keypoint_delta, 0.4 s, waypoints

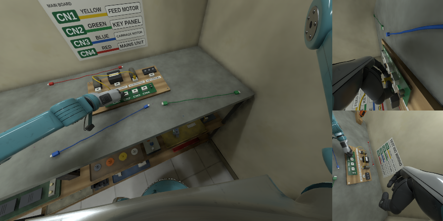R 134 24 440, 11 98 18, -85 0 52, 8, tips 18 30 107, 18 64 108, 7 43 74. L -252 407 372, -29 58 76, -91 6 -40, 2, tips 16 -34 106, 20 -58 109, 6 -45 63. Base. Camera 1251, 0 83 56, 100 0 0

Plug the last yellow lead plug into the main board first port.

R500500500504500498497500503t500500500i500500500m500500500 L495506505512510496504510492t505486492i502515491m500500500 B500500500
